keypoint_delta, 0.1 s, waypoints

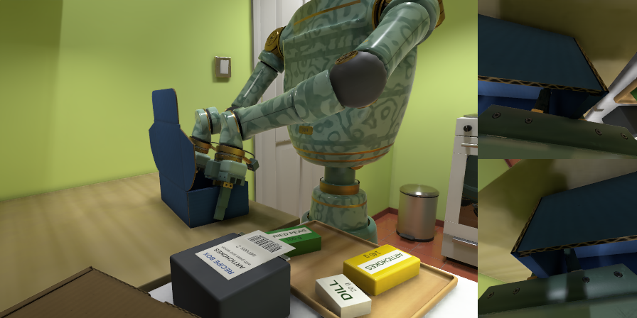R -170 256 834, -38 92 -8, 46 12 -88, 25. L -59 256 640, -25 92 -30, 51 -13 -85, 25. Base. Camera 279, -1 20 98, 100 3 0

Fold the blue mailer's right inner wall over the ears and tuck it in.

R494500499515505468500496497 L499496488481506527496497503 B500500500
